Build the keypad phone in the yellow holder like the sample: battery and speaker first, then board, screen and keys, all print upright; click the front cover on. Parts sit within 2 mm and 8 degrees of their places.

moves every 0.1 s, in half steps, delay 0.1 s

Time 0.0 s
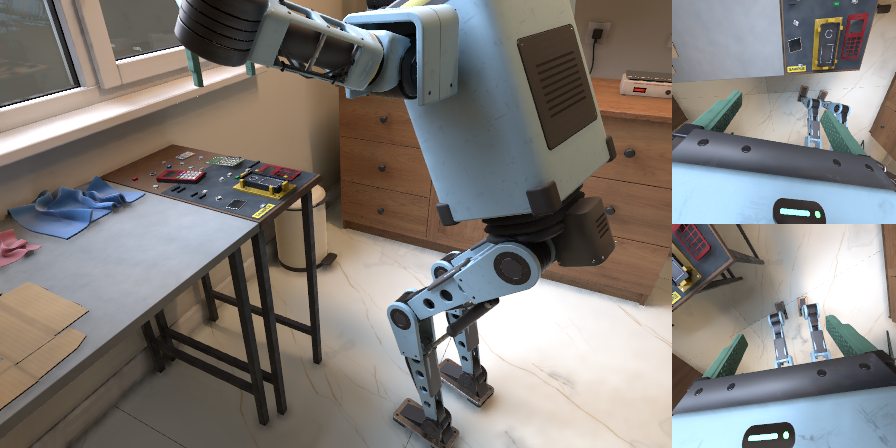C531 R525572533499600501571500570110e554551597 L442552475500600499572500570110e461514402

hold
B500499502
B502497506
B503494511
B505491518
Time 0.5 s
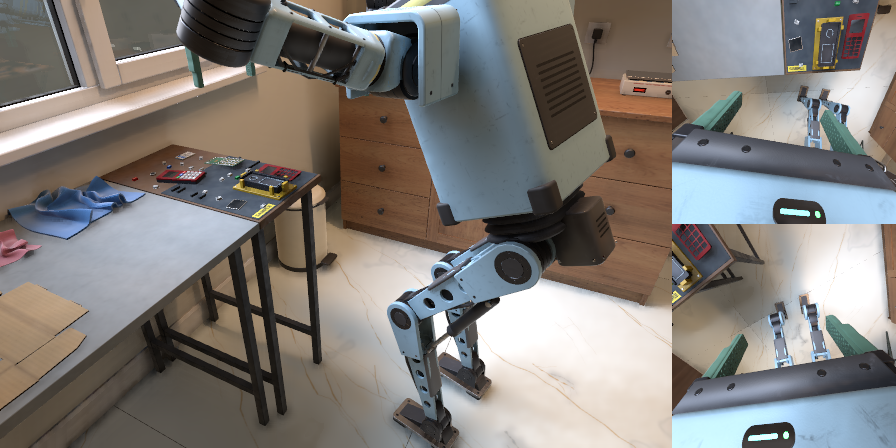C531 R525572533499600501571500571110e553551597 L442552474500600499571500571110e462514402

B507488524
B508485530
B509482535
B511480540
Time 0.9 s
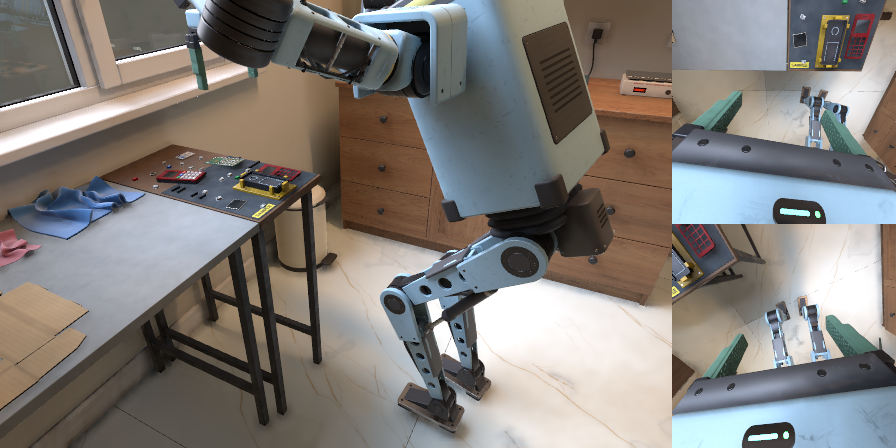C531 R523572535499600501565500576110e547551600 L445552469500600499565500576110e469514399

B513477545
B515475550
B516473555
B517471559
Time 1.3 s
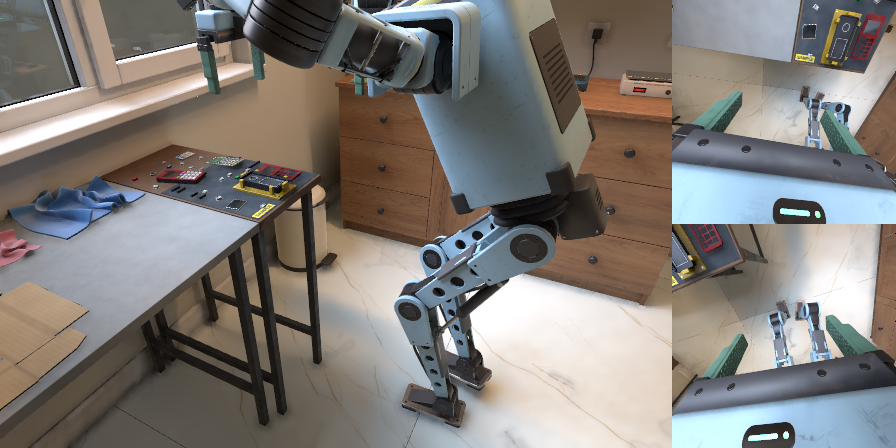C531 R519572538499600500554500584110e535551605 L451552462500600499554500584110e484514396

B518469562
B519467566
B520465569
B522464572
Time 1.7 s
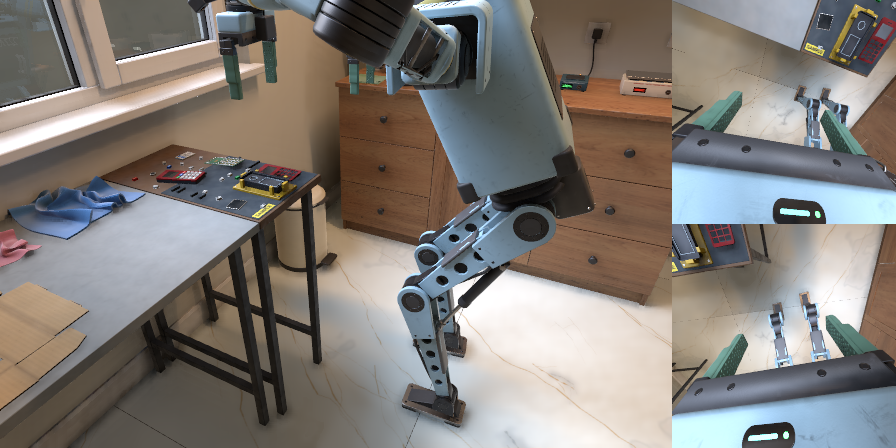C531 R513572540499600500537500593110e516551610 L461552453500600500537500593110e505514394

B522463574
B523463576
B523462577
B523462578
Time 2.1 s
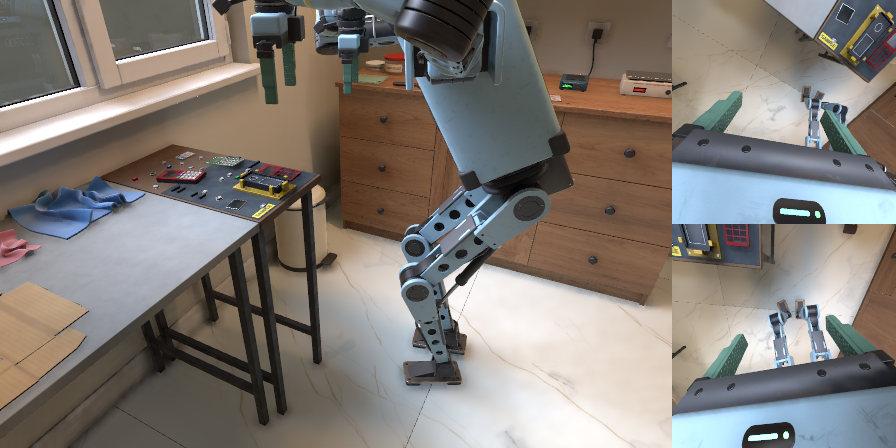C531 R506572542499600500515500599110e494551611 L474552446501600500515500599110e529514398

B523462578
B524461578
B524461578
B523462577
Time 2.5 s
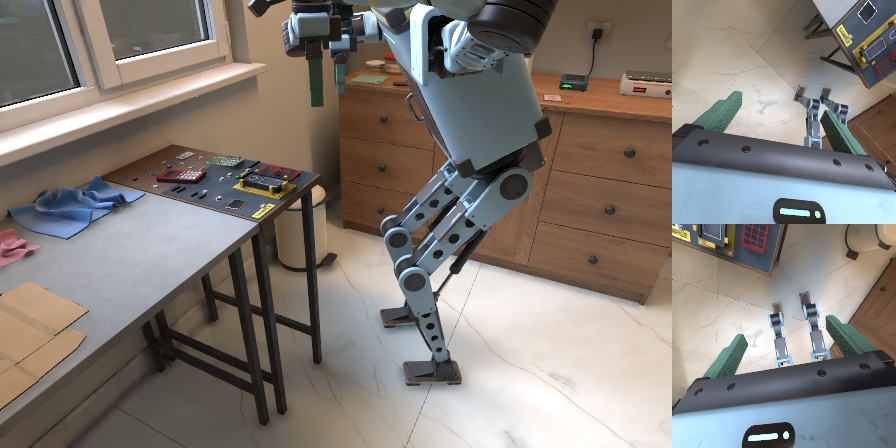C531 R497572542499600500489500599110e464551604 L491552441501600500489500599110e560514411

B522463575
B522464573
B521465571
B520466569
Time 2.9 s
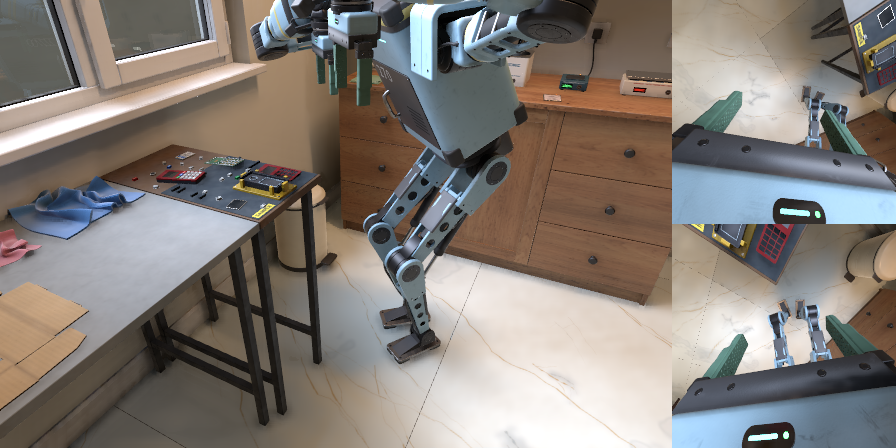C531 R490572541499600500470500595110e449551596 L505552440501600500470500595110e576514422

B519468565
B518470562
B517471558
B515473554
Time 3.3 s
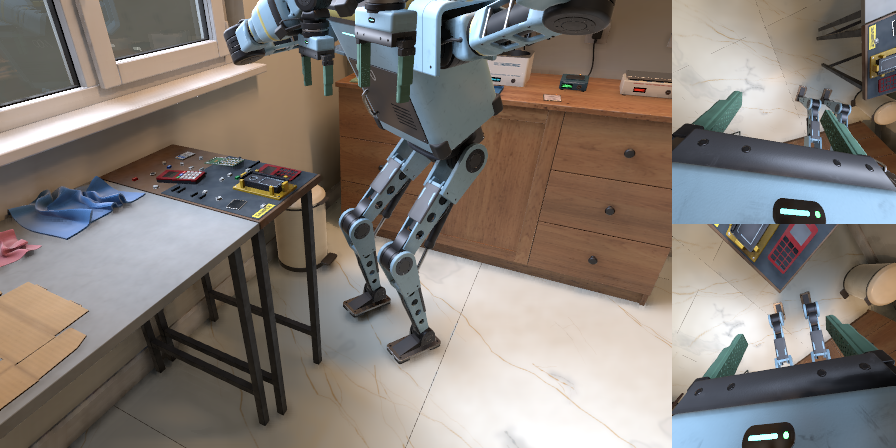C531 R484572538499600499452500588110e433551584 L518552442501600500452500588110e591514438

B514475549
B512478544
B511481538
B509483533
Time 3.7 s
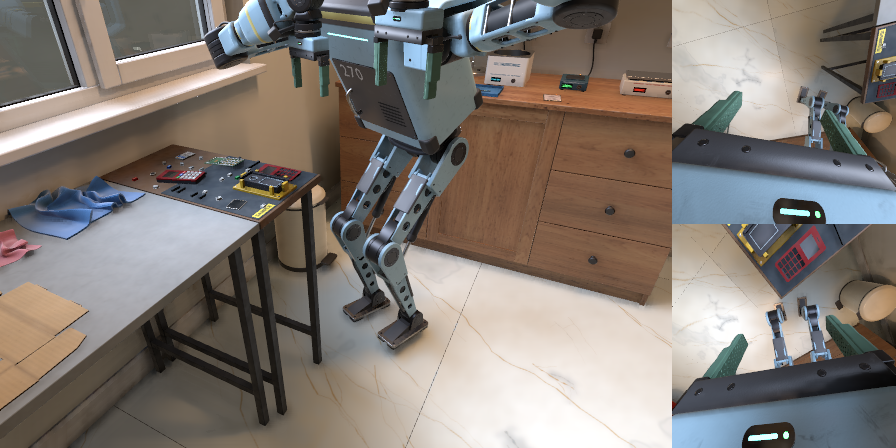C531 R480572535499600499440500580110e422551573 L527552445501600500440500580110e601514452

B508486528
B506489523
B504492516
B503495510
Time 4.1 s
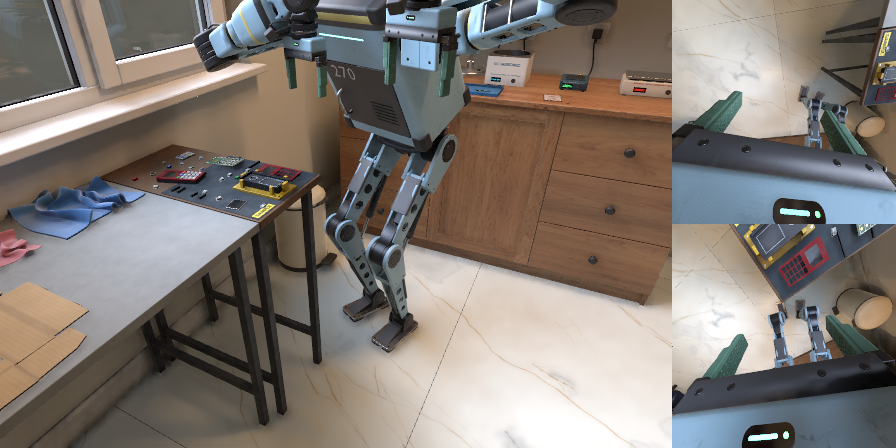C531 R478572533499600499434500575110e417551566 L532552447501600500434500575110e605514461

hold
hold
hold
hold
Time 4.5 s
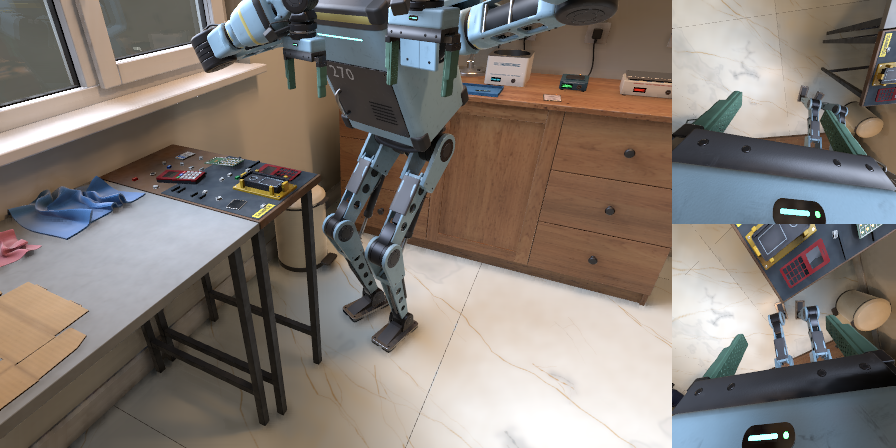C531 R478572533499600499433500574110e416551564 L533552447501600500433500575110e606514463

hold
hold
hold
R489504505500500500460e485488514
R474512511500502500460e469478532
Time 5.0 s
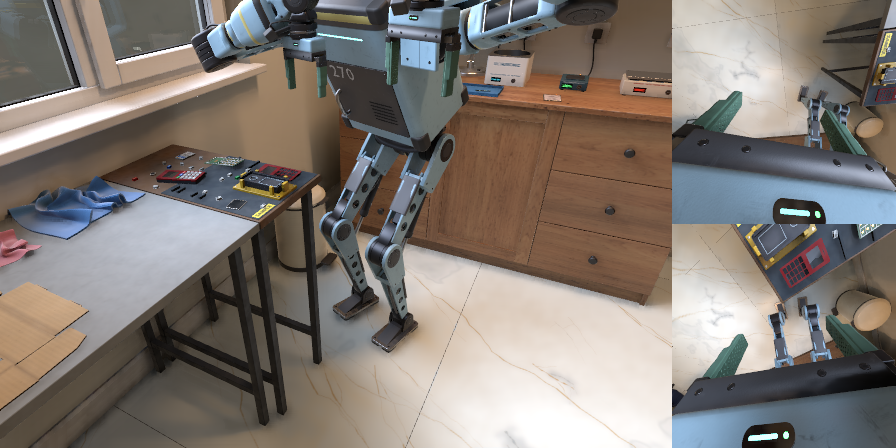C531 R478572533499600499433500574109e416551564 L533552447501600500433500575110e606514463

R451520520500510500460e450474558
R431528528500516500473e438466583
R412534534500524500500e431452610
R401540541500530500500e436448625
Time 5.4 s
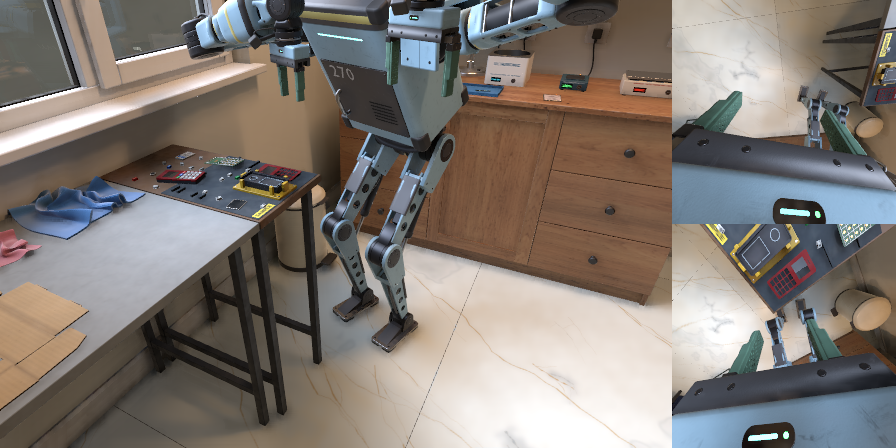C531 R463578539499600499442500581061e402542582 L533552447501600500433500575110e606514463

R398542544500534498500e451478626
R397542542500538498500e464510620
R397542542500540500500
R395544543500542502500
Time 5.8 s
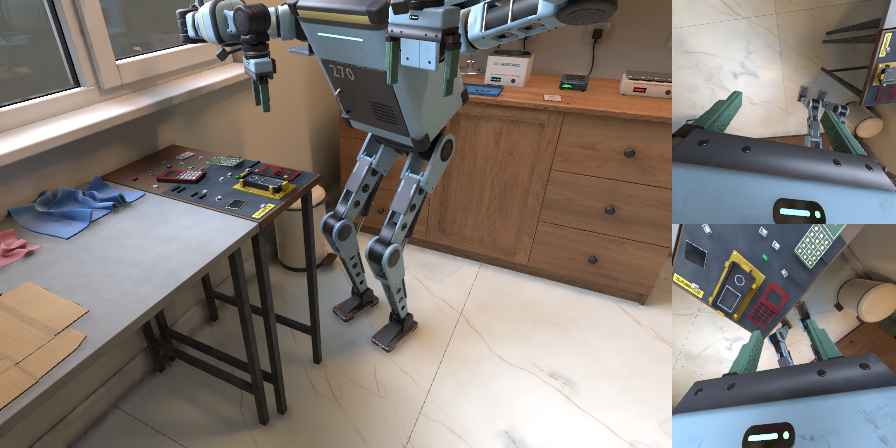C531 R444586547500600499463501593061e395541602 L533552447501600500433500575110e606514463

R397544542500542500500
R397544542500544500500
R396544545500544502500
R396544545500544502500
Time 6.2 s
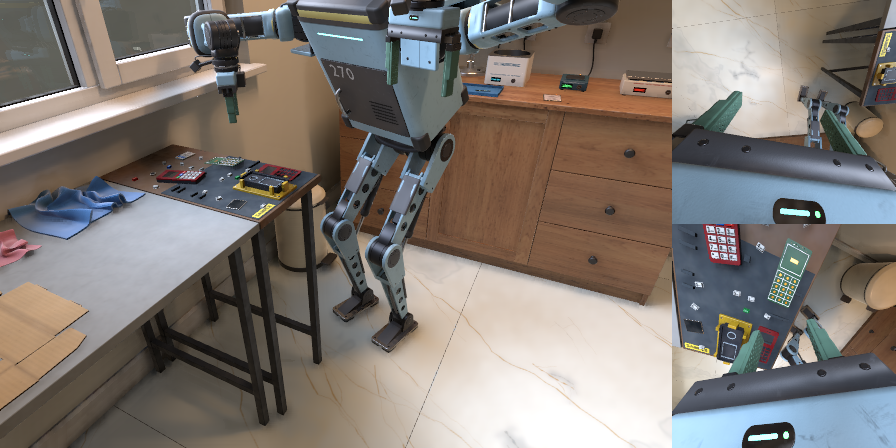C531 R422596556500600499494501600061e393546625 L533552447501600500433500575110e606514463

R398542544500542500500
R397542542500542500500
R395544543500540502500
R399546542500538502500
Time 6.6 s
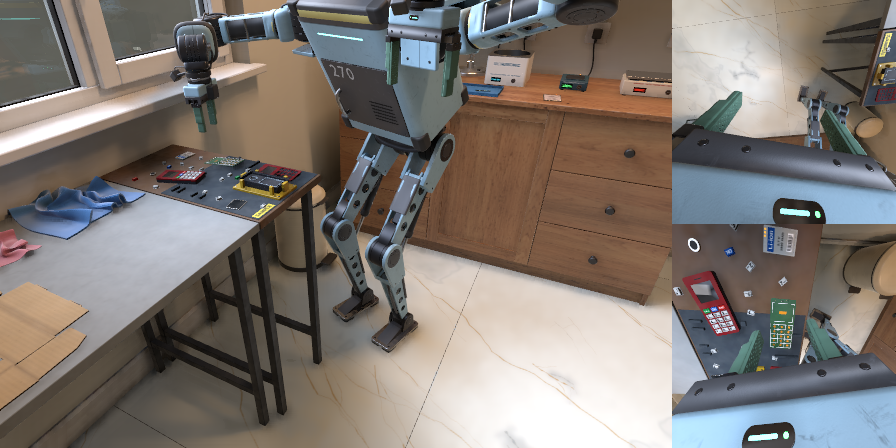C531 R400605565500600499526501597061e396549641 L533552447501600500433500575110e606514463

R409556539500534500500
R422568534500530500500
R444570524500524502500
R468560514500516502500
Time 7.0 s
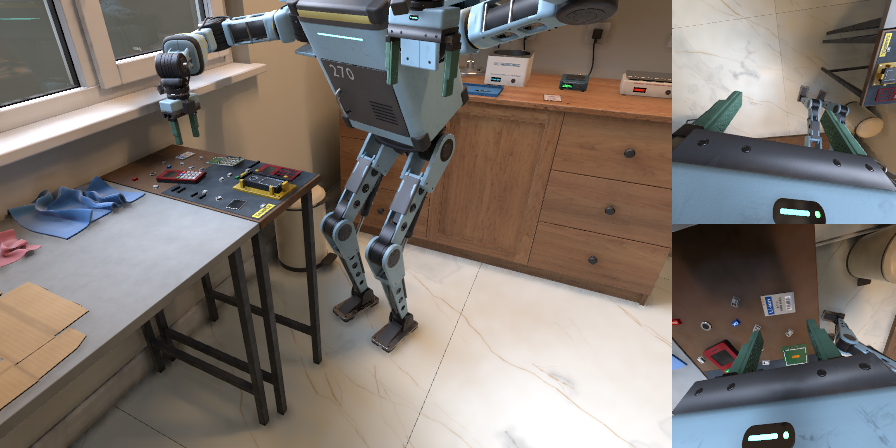C531 R381618573500600499548500588061e398553648 L533552447501600500433500575110e606514463

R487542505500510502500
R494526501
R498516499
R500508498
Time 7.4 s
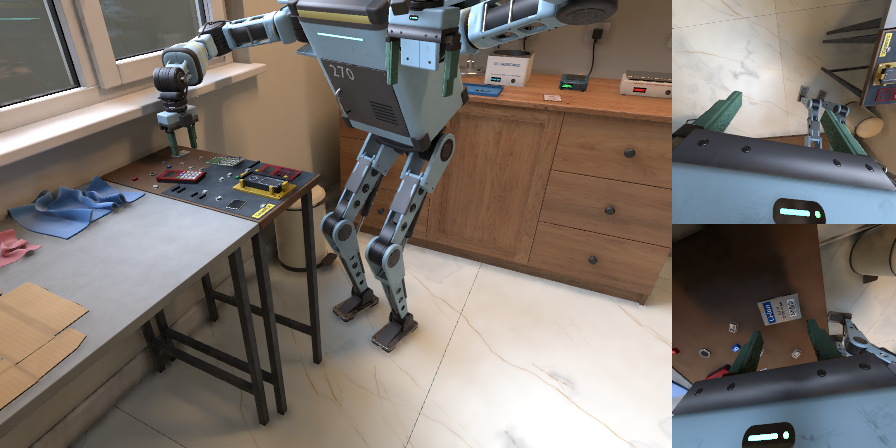C531 R378626574500600500554501584061e398556647 L533552447501600500433500575110e606514463

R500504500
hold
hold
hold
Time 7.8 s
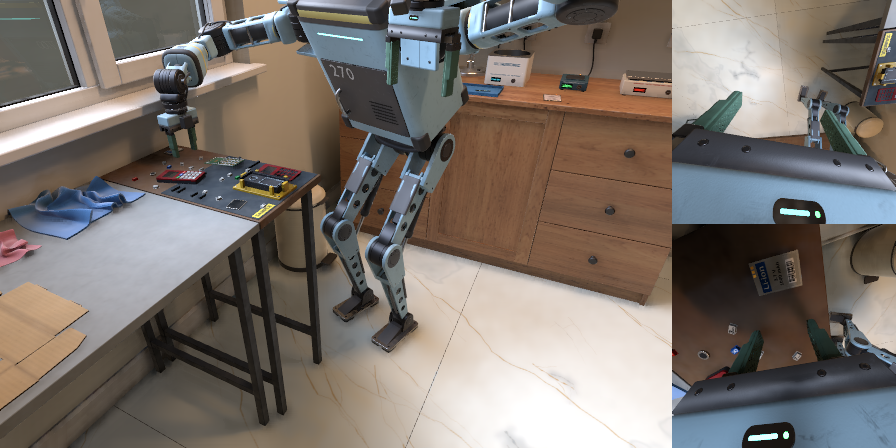C531 R378627574499600499554501584061e398556647 L533552447501600500433500575110e606514463

hold
R500488502500500500497
R499480504503500503500
R492482516514502521497
R486492526527502541500
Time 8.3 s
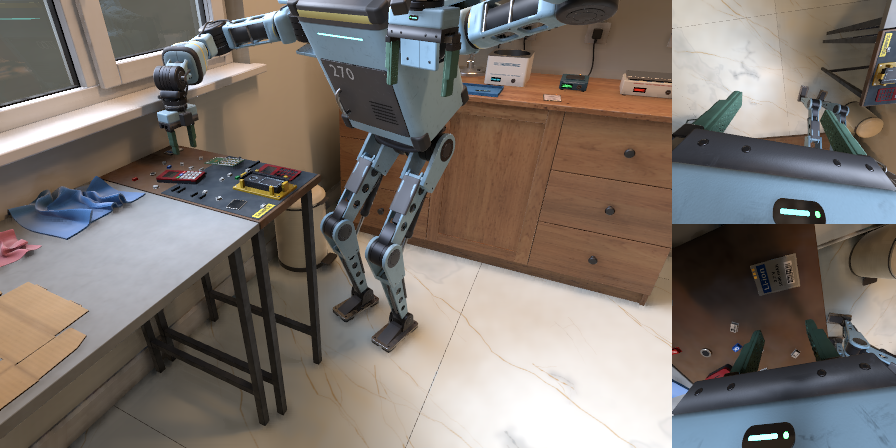C531 R377624575497600501554501584055e398555648 L533552447501600500433500575110e606514463

R482504527538502554497e489502464
R475510525542502560500
R466506521530500546497
R462504522517500527500
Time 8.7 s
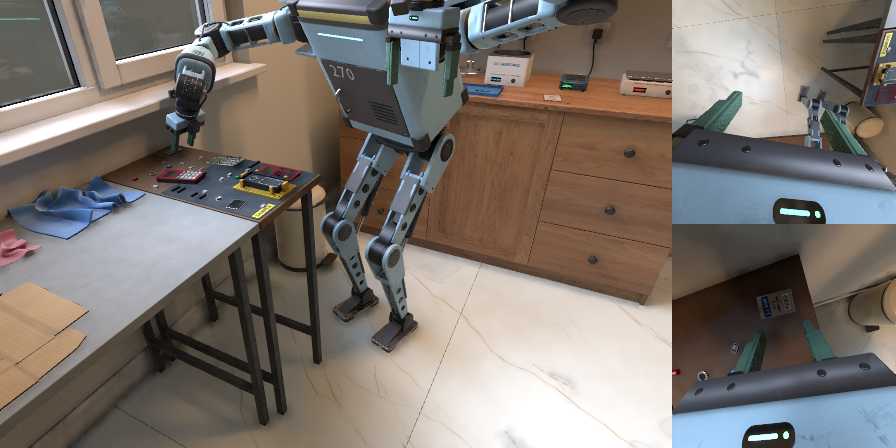C531 R373625580460588527555500583049e397556641 L533552447501600500433500575110e606514463

R467502518509500510497
R479502514
R485500508500500500497
R491500504
